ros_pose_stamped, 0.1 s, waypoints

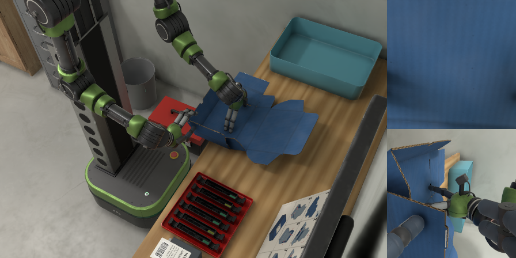R 422 -61 152, 15 96 -25, -13 27 95, 54, tips 0 -36 146, 12 34 147, -12 34 147. L 515 132 16, 0 0 -100, 0 100 0, 126, tips 0 75 145, 12 -74 146, -12 -74 146. Base. Camera 1010 -932 1522, -33 49 -80, 86 50 -5
right_pose: {position: {x: 0.4224, y: -0.0615, z: 0.1525}, orientation: {x: -0.008, y: 0.791, z: 0.604, w: 0.098}}
right_gripper: {position: 0.0536}
right_thumb: {thumb_x: 0.0000, thumb_y: -0.0363, thumb_z: 0.1458}
right_index: {index_x: 0.0115, index_y: 0.0344, index_z: 0.1469}
right_middle: {middle_x: -0.0115, middle_y: 0.0344, middle_z: 0.1469}
left_pose: {position: {x: 0.5147, y: 0.1321, z: 0.0163}, orientation: {x: 0.002, y: 1.000, z: 0.000, w: 0.002}}
left_gripper: {position: 0.1261}
left_thumb: {thumb_x: 0.0000, thumb_y: 0.0751, thumb_z: 0.1454}
left_index: {index_x: 0.0115, index_y: -0.0740, index_z: 0.1462}
left_middle: {middle_x: -0.0115, middle_y: -0.0741, middle_z: 0.1464}
base: {forward: 0.0000, left: 0.0000, turn_left: 0.000}

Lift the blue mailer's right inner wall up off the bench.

right_pose: {position: {x: 0.4183, y: 0.0183, z: 0.1543}, orientation: {x: -0.040, y: 0.815, z: 0.568, w: 0.110}}
right_gripper: {position: 0.0505}
right_thumb: {thumb_x: 0.0000, thumb_y: -0.0333, thumb_z: 0.1448}
right_index: {index_x: 0.0115, index_y: 0.0343, index_z: 0.1470}
right_middle: {middle_x: -0.0115, middle_y: 0.0343, middle_z: 0.1470}
left_pose: {position: {x: 0.5120, y: 0.1331, z: 0.0099}, orientation: {x: 0.004, y: 1.000, z: 0.002, w: 0.000}}
left_gripper: {position: 0.1169}
left_thumb: {thumb_x: 0.0000, thumb_y: 0.0709, thumb_z: 0.1473}
left_index: {index_x: 0.0115, index_y: -0.0662, index_z: 0.1486}
left_middle: {middle_x: -0.0115, middle_y: -0.0689, middle_z: 0.1484}
base: {forward: 0.0001, left: -0.0002, turn_left: 0.000}
